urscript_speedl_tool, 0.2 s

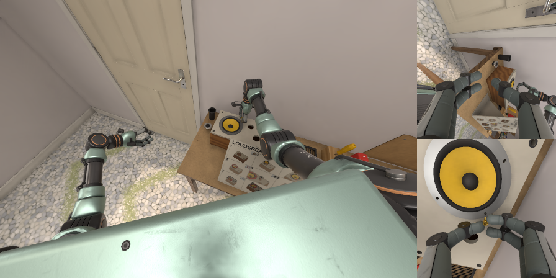R 208 670 543, 0 100 0, 1 0 100, 2, tips 0 -12 129, 12 9 131, -12 7 130. L -315 638 397, 58 61 54, 44 -79 42, 17, tips 0 17 145, 12 -16 147, -12 -17 147. Base. Camera 1629, 0 86 51, 100 0 0

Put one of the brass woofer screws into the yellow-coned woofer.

speedl(in_tool([0.003, -0.001, 0.011, 0.00, 0.00, -0.09]), a=5) # right
rq_move(254) # right
set_thumb([0.000, 0.000, 0.000]) # right
set_index([0.000, 0.000, 0.000]) # right
set_middle([0.000, 0.000, 0.000]) # right
speedl(in_tool([0.000, 0.000, 0.000, 0.00, 0.00, 0.00]), a=5) # left
rq_move(222) # left
set_thumb([0.000, 0.000, 0.000]) # left
set_index([0.000, 0.000, 0.000]) # left
set_middle([0.000, 0.000, 0.000]) # left
set_base([0.000, 0.000, 0.00])
